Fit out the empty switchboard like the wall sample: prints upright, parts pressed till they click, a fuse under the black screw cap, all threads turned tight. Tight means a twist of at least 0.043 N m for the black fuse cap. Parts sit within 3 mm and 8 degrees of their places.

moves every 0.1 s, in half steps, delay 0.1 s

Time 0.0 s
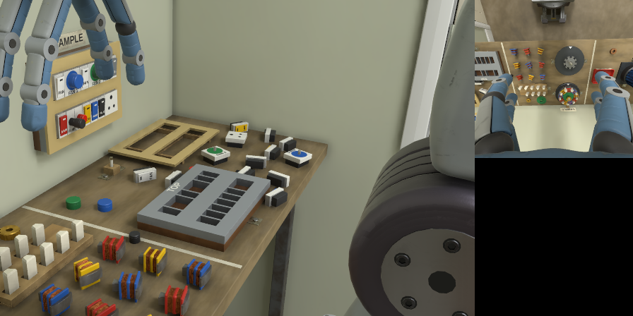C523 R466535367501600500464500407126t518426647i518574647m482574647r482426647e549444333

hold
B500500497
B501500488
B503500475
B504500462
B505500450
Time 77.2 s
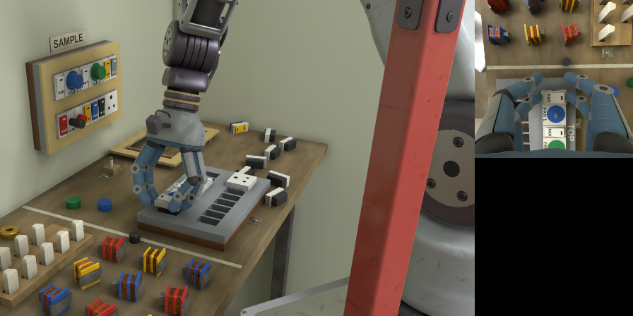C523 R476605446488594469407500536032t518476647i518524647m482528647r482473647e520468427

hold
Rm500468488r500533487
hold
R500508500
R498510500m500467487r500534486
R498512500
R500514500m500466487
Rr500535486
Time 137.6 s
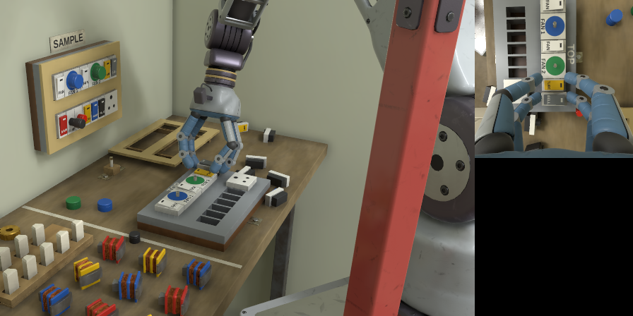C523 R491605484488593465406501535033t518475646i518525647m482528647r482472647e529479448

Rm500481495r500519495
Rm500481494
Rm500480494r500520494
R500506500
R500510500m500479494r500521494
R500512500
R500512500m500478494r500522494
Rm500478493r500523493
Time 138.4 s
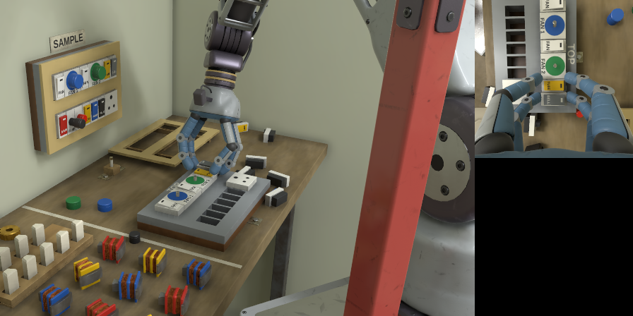C523 R491606484488593465406501535033t518475646i518525647m482528647r482472647e529479448

Rm500477493
R500502500r500524493
R500498502t500497500i500503500m500479493r500522493
R502498502t500494500i500506500m500483494r500518494
Rt500491500i500509500m500487495r500514495
R500500500t500490500i500511500m500492496r500509496
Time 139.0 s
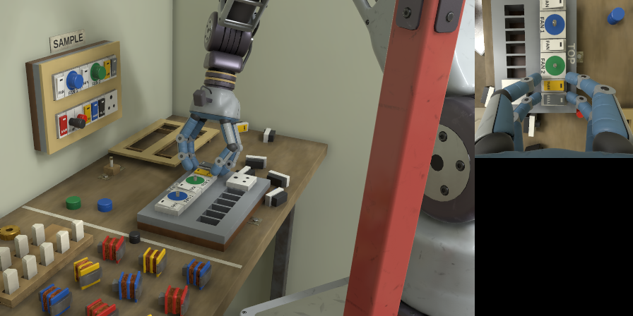C523 R491606484488593465406501535038t518473646i518527647m482528647r482472647e529479448

Rt500489500i500511500m500496498r500503497
Rm500499498r500501498
Rt500496500m500501499r500499499
Rm500503500r500497500
Rm500504501r500495501
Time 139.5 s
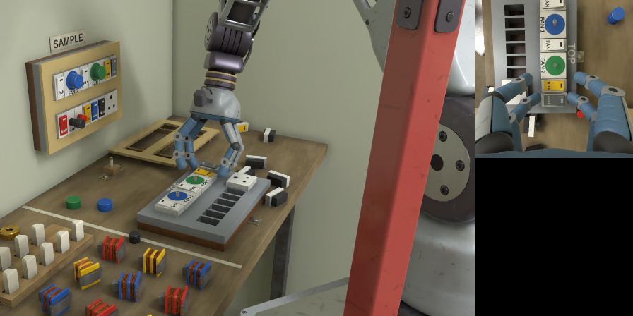C523 R491606484488593465407501535065t518459646i518540647m482530645r482470645e529479448

R500498500500500498500m500508501r500492501
R500500500m500509501r500491501
Rm500507501r500493501
hold
hold
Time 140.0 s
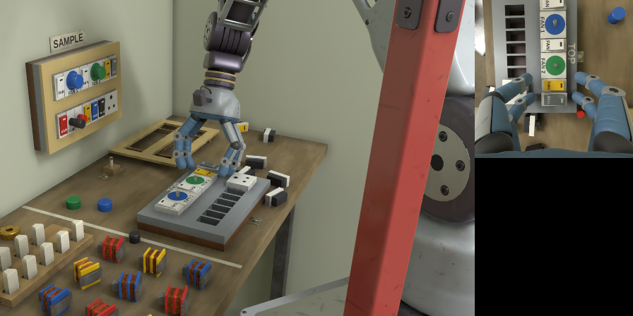C523 R491606484489593465407502535065t518459646i518541647m482540647r482460646e528479448

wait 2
R502492500502500504500t500504500i500497500m500496500r500504500
R502486502506502506500t500507500i500493500m500493500r500507500
R502480502506502506500t500510500i500490500m500490500r500510500
R502482502506502506500t500511500i500489500m500489500r500511500
R502482502506502506500t500511500i500488500m500488500r500512500
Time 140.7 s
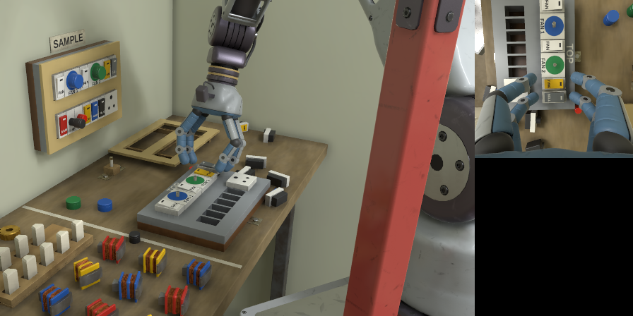C523 R491603485485594468407498536049t518468647i518533647m482533647r482467647e530477446

R502484500506502506500t500511500i500488500m500488500r500512500
R502490500504500504500t500510500i500488500m500489500r500511500
Rt500510497i500485495m500485495r500515495
Rt500501500i500499500m500499500r500501500
Rt500501501i500500501m500500501r500500501
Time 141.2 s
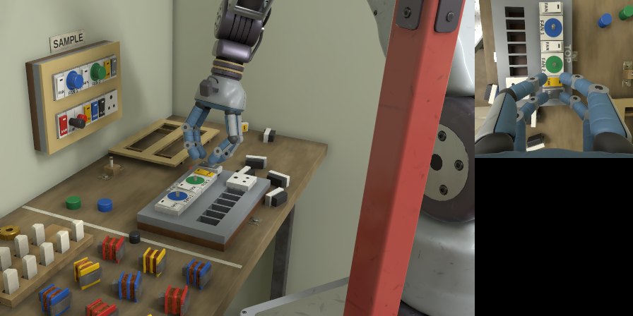C523 R492600485482594472407493537014t518484645i518514645m482514645r482486645e532473444

Rt500511496i500484494m500485494r500515494
Rt500500501i500500501m500500501r500500501
Rt500497501
Ri500509503
Rm500504501
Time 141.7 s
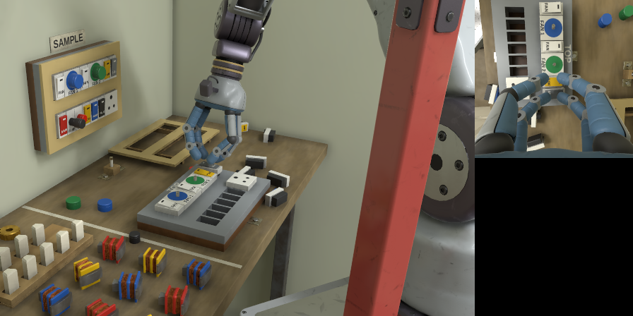C523 R492600485482594472407493537014t518484646i518514646m482514646r482486646e532473444

hold
R500508500
R500518500
R498524498
R498526498
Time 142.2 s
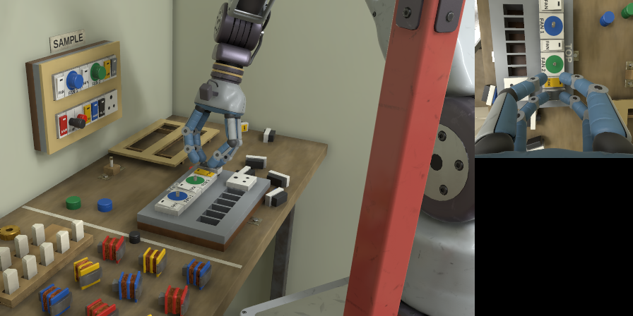C523 R492602485482594472407493537017t518483647i518516646m482516646r482484646e532474444

R496534494
R495542492
R498542494m500501502
R498532496m500502503
R498532496m500502504r500501503
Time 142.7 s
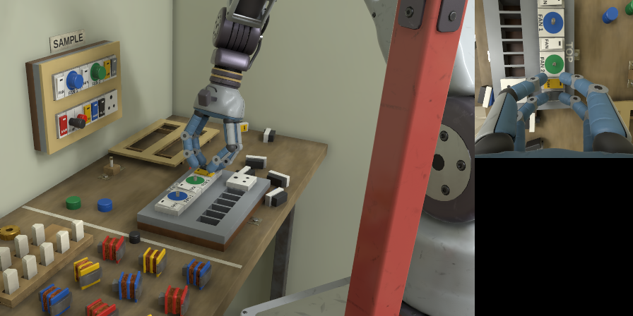C523 R491604484482595474407493537017t518483647i518516646m482515644r482483645e531475445

hold
R498530496m500503504
R500522498m500503504r500501503
R500510498m500504504r500501503
R504492502494500502500m500504504r500501503
R512474505490502503500t500498500i500502500m500507504r500498503
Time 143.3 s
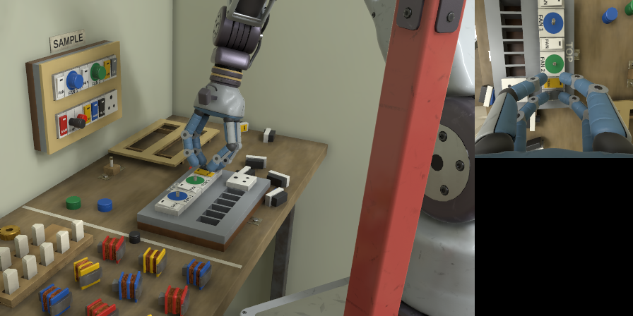C523 R492604485483595473407493537017t518483647i518516646m482515647r482484647e531475444

R541472515478506506500t500495500i500506500m500511502r500494501
R572482525464510507500t500492500i500509500m500508498r500491498
R597502533455514511500t500490500i500511500m500508497r500489498
R607510534449518518500t500489500i500512500m500508498r500488498
R615516534450518524500t500491500i500510500m500508499r500490499
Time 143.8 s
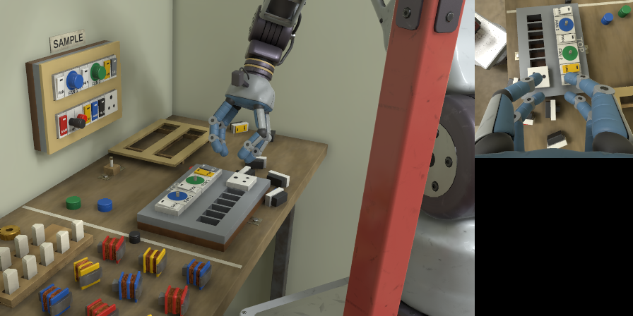C523 R507600490474583451411499546037t518473647i518526646m482527647r482474647e540479453

R609516532456516525500i500506500
R582516524467512520500r500497500
R549516515479508514500
R520508505
hold
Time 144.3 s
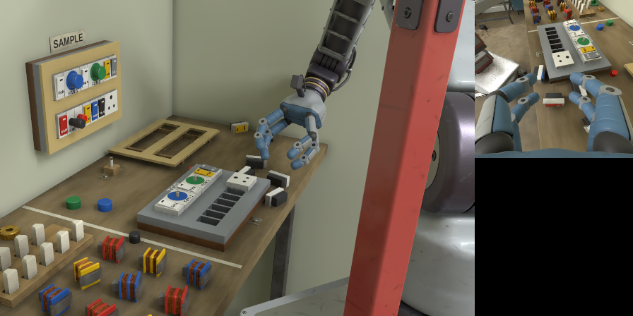C523 R527603496455559433417500556051t518466647i518534646m482534647r482466646e559498470

hold
R500502500
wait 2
R498518498
R498534498500502500500
R498542498
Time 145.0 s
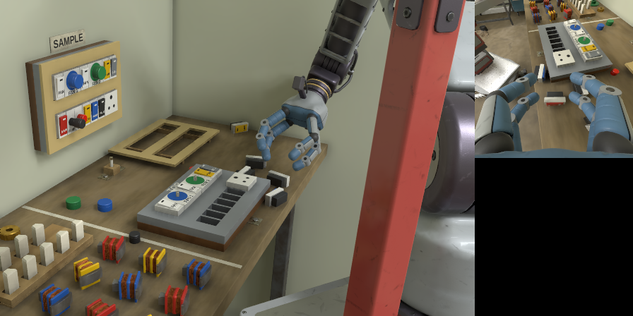C523 R527604496455559433417500556051t518466647i518534646m482534647r482466646e560500471

R500536500t500502500i500498500m500498500r500502500
R500528500t500505500i500495500m500495500r500505500
R500518500t500505500
Rt500505499i500493499m500493499r500507499
Rt500516495i500477493m500477493r500523493
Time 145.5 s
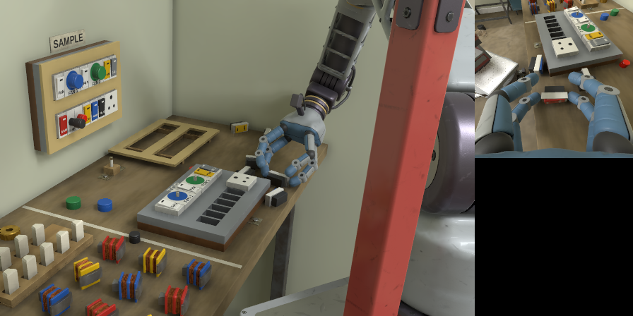C523 R527612495454559433418500557044t518470647i518530647m482530647r482470647e559505474

Rt500501500i500500501m500499500r500501500
Rt500496502i500506502
R500498500
R500482500
R500464500t500499500
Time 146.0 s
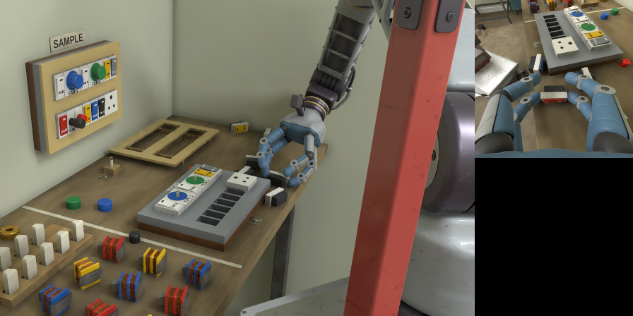C523 R527612495454559433418500557038t518473647i518527647m482530647r482470647e559505474

R500444502504498502500
R502438500512494505500m500498500r500502500
R504454500533480512500
R508482499553468518500
R508502499566456521500
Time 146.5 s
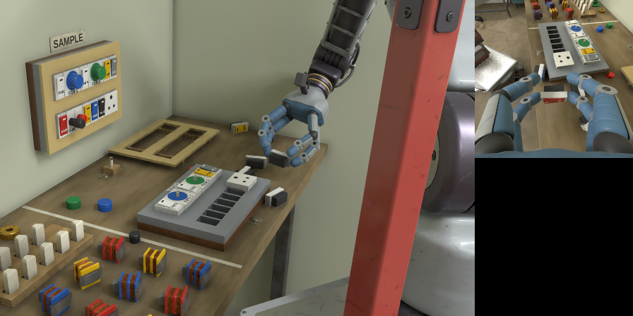C523 R528600496456564438415490551041t518472647i518528647m482530647r482470647e560494468

R510508499570450519500
R510512501569444513500m500497500r500503500
R512512503569440509500
R510514505567436505500
R511514507564434501500m500497499
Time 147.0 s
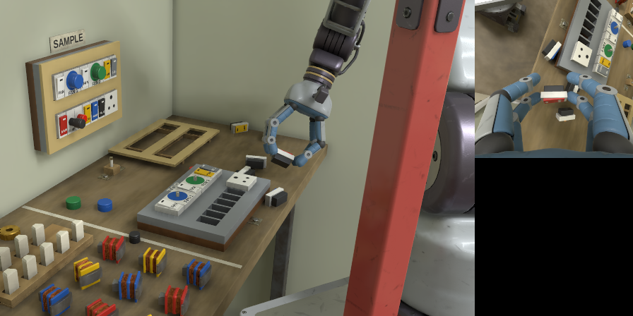C523 R530603497465587466408461493041t518472647i518528647m482529647r482471647e558478456

R511514509562432496500r500503499
R511512511561432490500
R509514513555436486500r500504499
R509516511547442485500
R507518508529462490500
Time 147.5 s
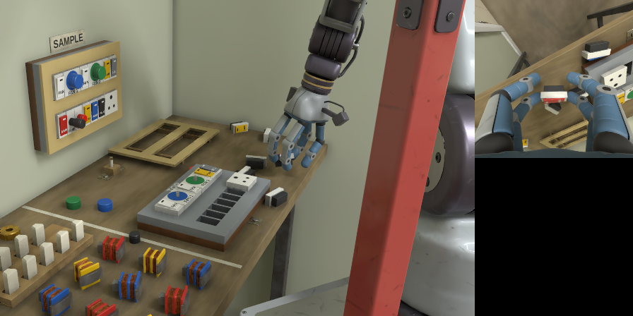C523 R533607500479598500433486427041t518472647i518528647m482529647r482471647e555469446

R502518504516480495500
hold
R500504500m500496499r500504499
hold
hold
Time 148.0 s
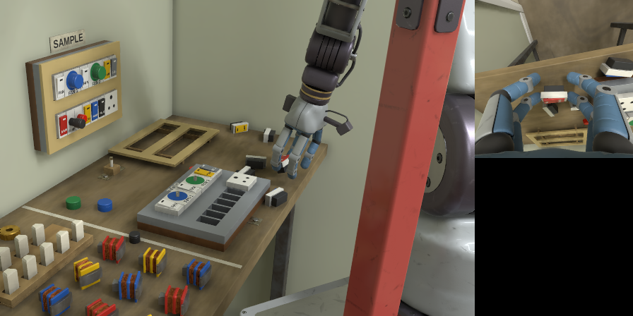C523 R534611502482598511448500415041t518472647i518528647m482529647r482471647e554469446

R502512498r500504499
R502522498
R504522498
R506512498t500498500i500501500m500497499r500503499
R510506495t500495500i500505500m500501499r500499499
R510504493t500494500i500506500m500504499r500497499
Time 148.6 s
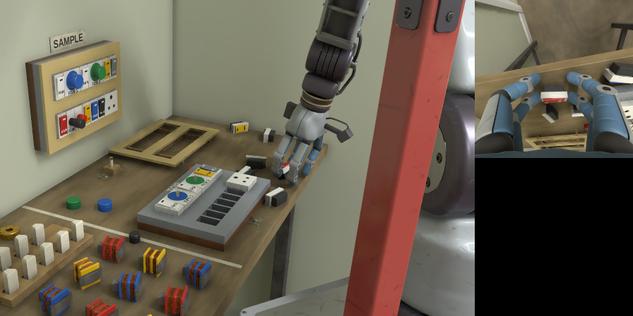C523 R535614501482598511448500415041t518471647i518529647m482529647r482471647e554471448

Rr500496500
R502502498m500504500r500496500
Rm500503501r500497501
R500500500498500498500
R496496500493500490500
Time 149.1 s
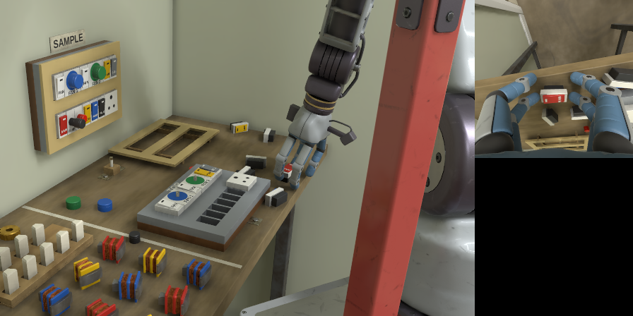C523 R536615500482598511448500415052t518465647i518534647m482534646r482467646e554471448

R494494502486500479500
R494492502482500473500
R494492504480500467500
R492492505475500460500
R490492507471500454500t500504500i500496500m500496500r500504500
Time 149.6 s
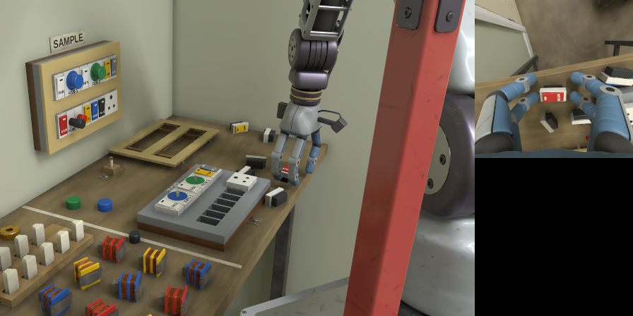C523 R536613500500600499448499415053t518465647i518534647m482535647r482466647e548473449

R492494507471500452500t500505500i500495500m500493500r500505500
R494496504477500462500t500506500i500495500m500495500r500505500
R496498502488500479500t500506500i500495500m500495500r500505500
R500498500496500494500t500505500i500495500m500495500r500505500
Rt500504499i500494499m500494499r500506499
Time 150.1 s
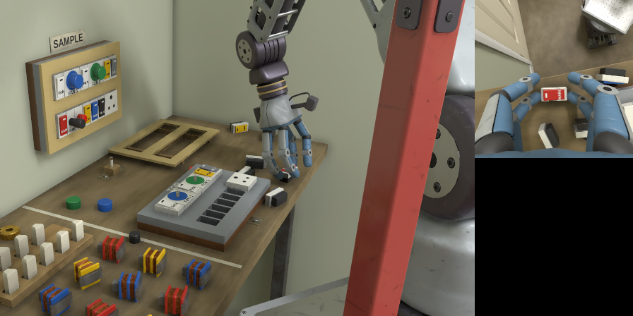C523 R535612501533592480448500415041t518472647i518529647m482530647r482470647e536483455

R500494500t500514495i500479493m500477493r500523493
R498478498t500523490i500467485m500463484r500537484
R489464485502488500500
R473454462502468498500t500488505i500516506m500497500r500504500
R457454435504444496500m500496500
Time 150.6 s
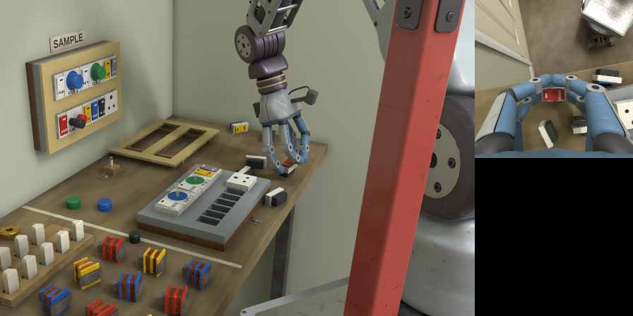C523 R535608500534592481450500413000t518492640i518503637m482527646r482473646e536480452

R444462418504428496500m500495500r500505500
R435470406504418498500
R431478403502412498500m500493499r500508499
R429482401500410498500m500492499
R429486401498410498500m500491498r500509498
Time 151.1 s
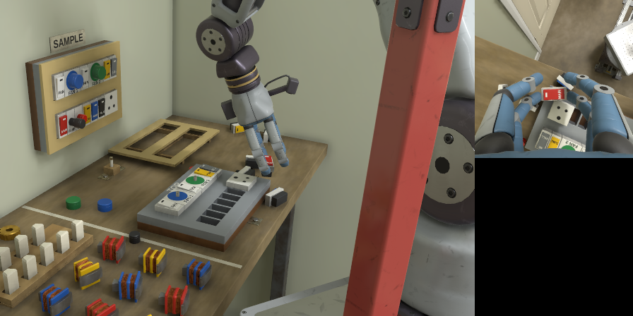C523 R521598480540591509512504401032t518476647i518524646m482529647r482471648e528465429

R429490401496410500500m500490498r500510498
R427494403494410500500m500489498
R429502409494416500500r500511497
R436512416494424500500m500488497r500512497
R454518439494444498500
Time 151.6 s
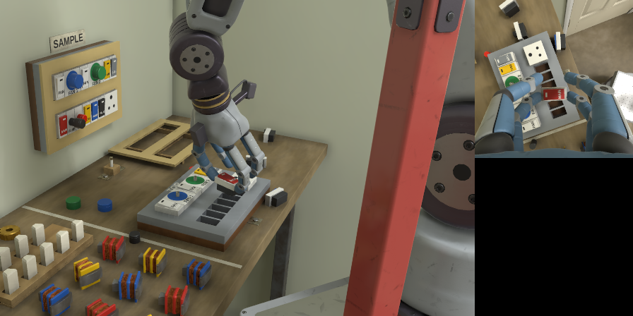C523 R502596455523592533580501440032t518476647i518524646m482528648r482472648e524456408

R476518468496470500500m500487497r500513497
R491514491498490500500m500486496r500513496
Rr500514496
Rm500485496r500515496
R502500500m500485496r500515496
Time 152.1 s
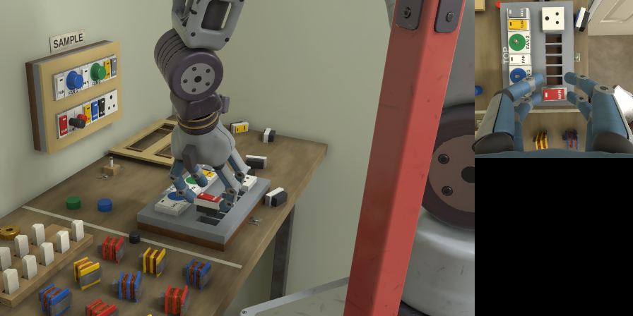C523 R495600447515592536593499464032t518476647i518524646m482528647r482472647e521457404

Rm500484495r500516495
Rm500483495
Rr500517495
R500506500502500500500m500482495r500518495
R500514496506502498500
R500518494508502495500m500481494r500519494
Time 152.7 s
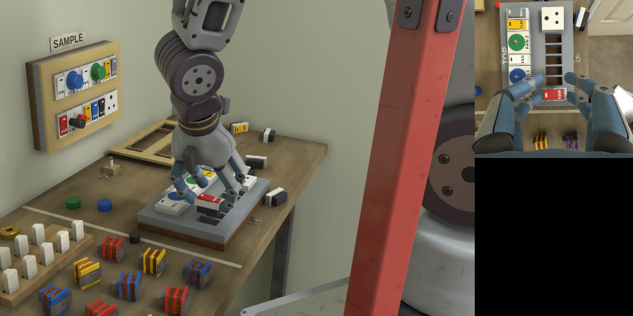C523 R496601447515592536593500463032t518476647i518524646m482528647r482472647e521457404

R500516496r500520494
R500512498m500480494
R500508500502500500500r500521494
R500506500m500479493
R500506500r500522493
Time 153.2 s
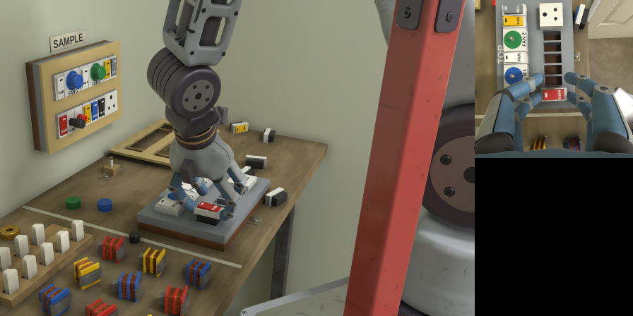C523 R496604446517590540593499463032t518476647i518524646m482528647r482472647e516460404

R500506500m500478493
Rr500523493
R500502500m500478493r500524493
Rr500525493
Rm500477492r500525492
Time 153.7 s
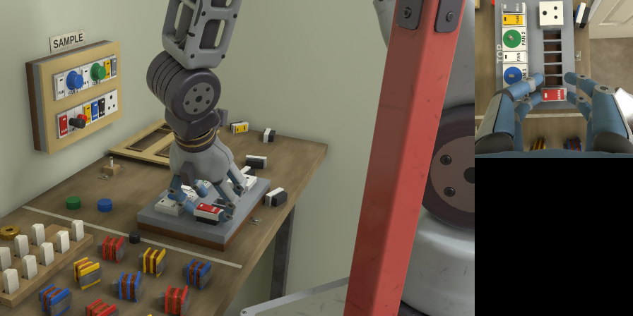C523 R496605446517590540593499463032t518476647i518524646m482527647r482472647e515460405

R500504500r500526492
R500508502m500476492
R500510502r500527491
R502512502r500528491
R502512502m500475492
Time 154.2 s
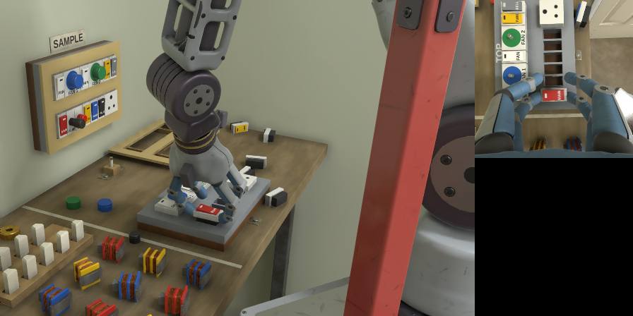C523 R496606446516590540593499463032t518476647i518524646m482527646r482472647e515461405

Rr500529491
R500504502m500474492
R500500500r500530490
R500498500t500496500i500504500m500477493r500527491
Rt500492499i500507500m500481493r500523492
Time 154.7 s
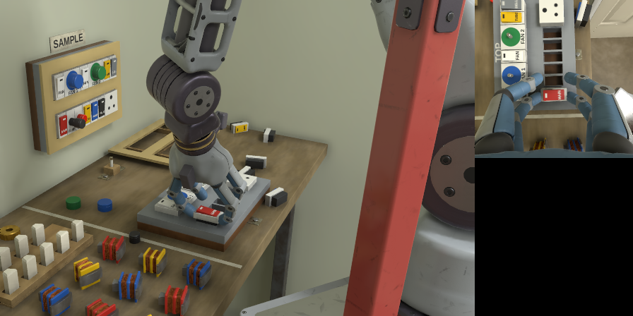C523 R496606446516590540593500463032t518476647i518524646m482527647r482472647e514461405

Rt500490499i500510500m500485494r500518493
Rt500489500i500511500m500490496r500513495
Rt500491500i500511500m500495497r500509496
Rm500497498r500506497
Rt500497500i500504500m500499498r500504498
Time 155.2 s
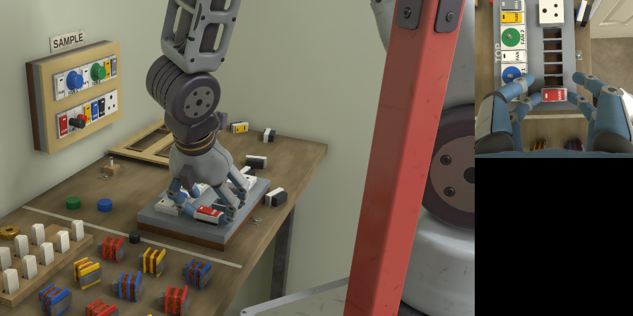C523 R496606446517590540593500463062t518461646i518539647m482529646r482472646e514461405

Rm500501499r500502499
Rm500503500r500500499
Rm500505501r500498500
Rm500508501r500496500
Rm500508501r500494501
Rm500507501r500491501
